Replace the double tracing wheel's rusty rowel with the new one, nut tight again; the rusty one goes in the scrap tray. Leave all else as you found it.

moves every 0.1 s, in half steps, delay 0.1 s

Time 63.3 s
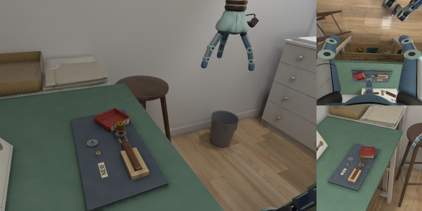C528 R556548417500600501496501400142t500418647i571541647m429541647e624447380

hold
B505500500
B516501500
B532501500
B545502500
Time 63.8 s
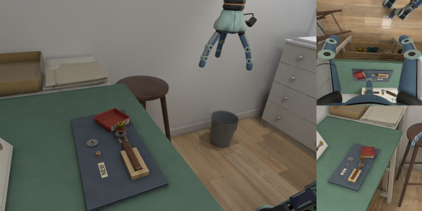C528 R548548417500600501496501400142t500418647i571541647m429541647e617447380

B553502499
B556502499
B554502500
B546502500
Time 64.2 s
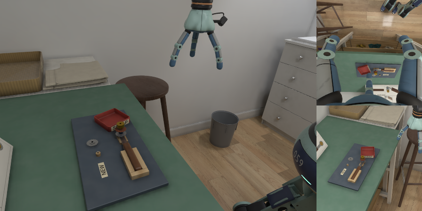C528 R523549418501600501496501400142t500418647i571541647m429541647e593447380

B532501500
B516500500
hold
hold
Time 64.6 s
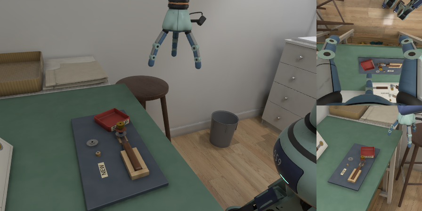C528 R517549418501600501496501400142t500418647i571541647m429541647e584447380

hold
hold
hold
hold
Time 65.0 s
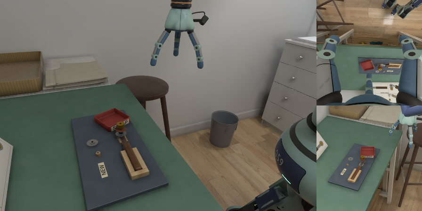C528 R517548418500600501496501400142t500418647i571541647m429541647e585447380

hold
hold
hold
hold
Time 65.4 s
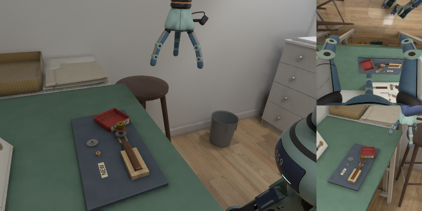C528 R517548418500600501496501400142t500418647i571541647m429541647e585447380

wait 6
R493504492500522500500t500507500i494497500m506497500
R484508484500546500500t500512500i490494500m510494500
R476512476500568500500t500511500i490494500m510494500
R470514472500582500500t500509499i491495499m509495499
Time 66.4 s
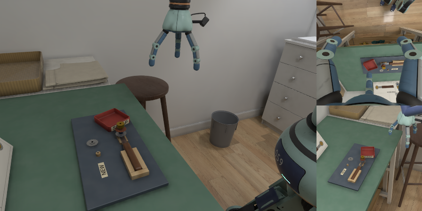C528 R514550415501600501465501406126t500429647i561535647m439535647e583448380

R467514469498590501500t500506500i491495500m509495500
R469514468498590501500t500505500i490495500m510495500
R469514470500590500500t500505500i490494500m510494500
R469514468500590500500t500507500i490494500m510494500
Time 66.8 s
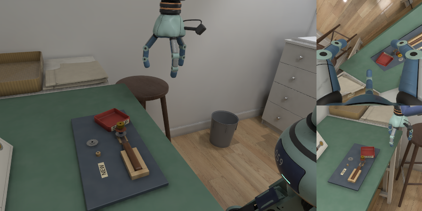C528 R507553408501600500414501449104t500436647i550529647m450529647e578450380

R467516469498590501500t500508500i490494500m510494500
R469514470498590501500t500508500i490494499m510494499
R469514470500590500500t500508500i490494495m510494495
R469514468500590500500t500508500i490494491m510494491
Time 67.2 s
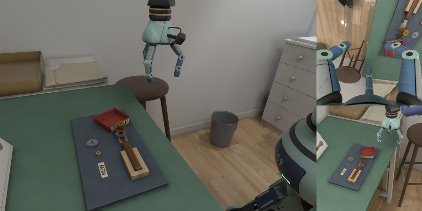C528 R500556401501600500401501515078t500446647i538522645m462522645e573453379

R469516468500590500500t500509500i489494487m511494487
R469516468500592500500t500511495i491495490m509495490
R469516470500590500500t500512492i497498495m503498495
R469514470501590502500t500512488i498499498m502499498
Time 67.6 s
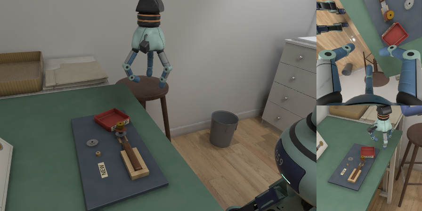C528 R493559394501600500433500574052t500460642i527515633m473515633e567456377

R469514468501592502500t500511491
R469514468498592501500t500510497i492495496m508495496
R469516470498590501500t500496504i499499500m501499500
R467516471500592500500t500498500
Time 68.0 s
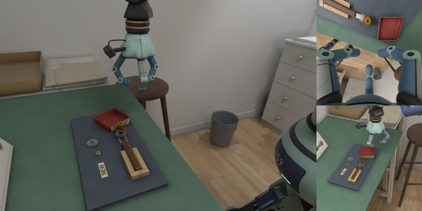C528 R487562389500600500486500599038t500471635i523513631m477513631e562460376

R469518468500592500500t500500496
R469520468500592500500t500504496i499500500m501500500
R472522471500592500500t500509496i488493494m512493494
R473526475500590500500t500501499i501501500m499501500
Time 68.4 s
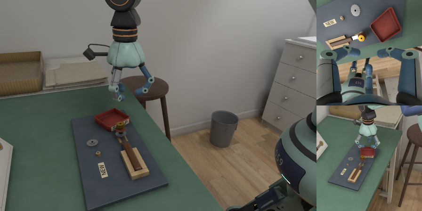C528 R480566382501600500553500585040t500470633i524514632m476514632e556465374

R479530480500586500500
R484534482500584500500i507504503m493504503
R491528490501564502500
R497520497501542502500t500501501i500500501m500500501
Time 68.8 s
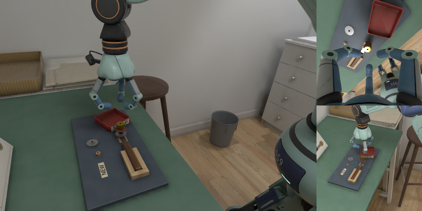C528 R476573378501600500593499538041t500471632i525514632m475514632e551469373

R500512500500522500500t500507498i492496497m508496497
Rt500501500i497498500m503498500
Rt500505498i494497497m506497497
Rt500511495i487492492m513492492
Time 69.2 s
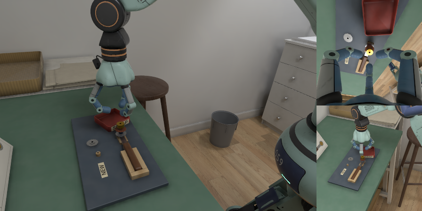C528 R476575377500600500597500524033t500474632i521512631m479512631e551470373

Rt500502499i496498499m504498499
Rt500497503i505503504m495503504
Ri509505506m491505506
Rt500497502
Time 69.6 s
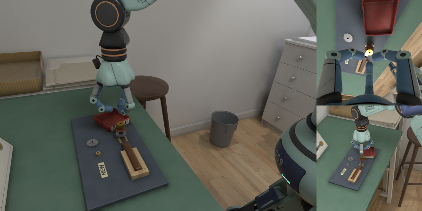C528 R476575378500600500597500524027t500477632i518510631m482510631e551470373

R500502500
R503512497
R506526494
R510540492500498500500
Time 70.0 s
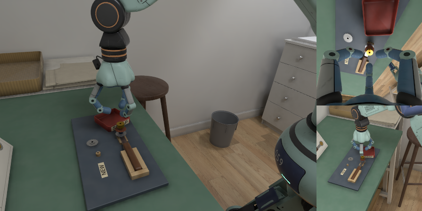C528 R476577377500600500597500524034t500475633i521512633m479512633e550471372

R508546493
R505540496500498500500
R504528499
R500514500
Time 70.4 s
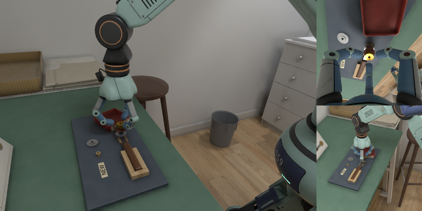C528 R478586376501600500597499526034t500475633i522512633m478512633e548473372

hold
hold
Rt500506500i495497500m505497500
Ri491495500m509495500
